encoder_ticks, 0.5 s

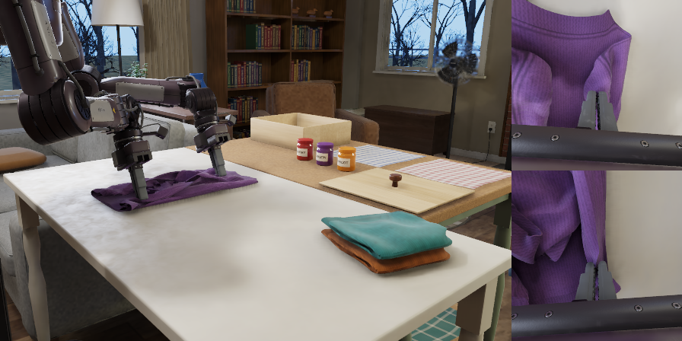R joints 12 17 -75 98 8 -104 43, 282 -29 26, 14 -37 -92, 34 -86 39, 4. L joints 14 9 -9 76 -67 -53 96, 502 86 36, 16 -40 -90, 33 -84 44, 3. Torso joints 808. Base. Camera 223 -1118 367, 29 92 -26, 95 -30 0
2186,2236,1194,3166,2138,865,2538,4,2207,2153,1941,2914,1288,1440,3143,3,808,0,0,2048

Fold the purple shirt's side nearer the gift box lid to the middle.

2186,2236,1195,3165,2138,865,2537,26,2207,2153,1942,2913,1287,1439,3143,26,808,0,0,2048
